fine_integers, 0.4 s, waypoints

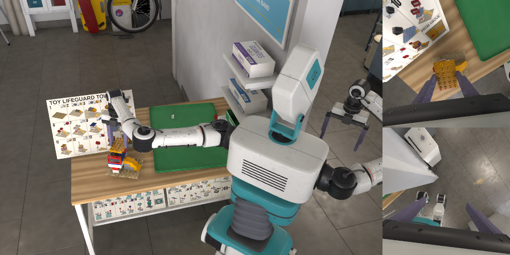R 330 -174 303, 0 0 -100, 0 -100 0, 128. L -69 711 140, -10 -4 -99, 33 -94 0, 63. Base. Camera -912 -221 1246, 65 41 -64, 54 -84 2
32967,-17382,30327,-31395,-6,0,12800,-6912,71059,13990,30694,5271,-1674,6261,0,0,0

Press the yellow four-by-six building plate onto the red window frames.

32963,-17356,30341,-31399,-8,-6,12800,-9186,71213,13255,30420,6639,-1814,5261,-6,9,2
